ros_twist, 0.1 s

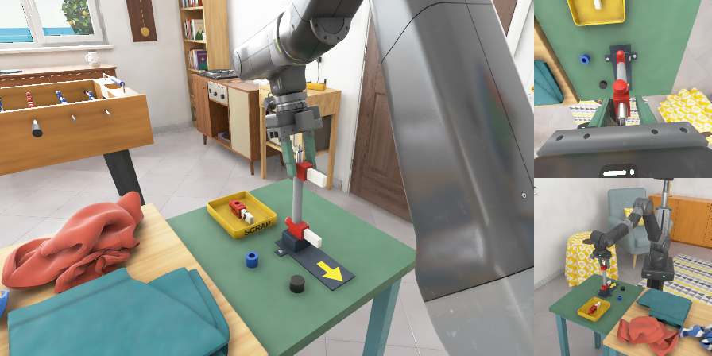R 478 -359 213, -29 10 -95, -33 -94 0, 44. Base. Camera 183 185 493, 52 -73 -44, -82 -58 -1

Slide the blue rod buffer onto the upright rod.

twist: {linear: {x: 0.006, y: 0.001, z: 0.119}, angular: {x: 0.00, y: 0.00, z: 0.00}}
gripper: {position: 0.044}
cmd_vel: {linear: {x: 0.000, y: 0.000}, angular: {z: 0.00}}
